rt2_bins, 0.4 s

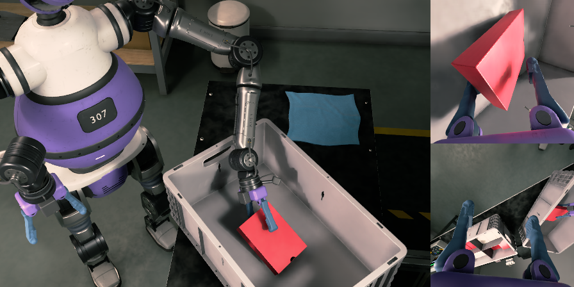R 521 -260 496, 0 0 -100, 0 100 0, 100. L 620 246 81, 66 -18 -73, 75 9 65, 87. Camera 1204 -295 1396, -54 36 -76, 61 79 -5

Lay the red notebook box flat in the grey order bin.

0 128 128 128 128 128 128 0 128 128 114 127 135 128 0
